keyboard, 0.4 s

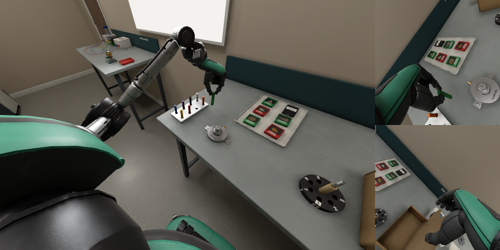R 497 41 28, 0 100 0, 55 0 84, 70, tips 15 4 125, 21 89 126, 4 89 125, -12 90 122, -27 88 109. L 87 279 446, 0 100 1, -98 1 -21, 1, tips 15 -35 124, 17 -57 125, 6 -45 63, -10 -42 57, -22 -41 51. Base. Head 33 40. Camera 1293, -5 72 69, 100 7 0

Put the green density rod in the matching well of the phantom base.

L> d62 s70 e1 x1
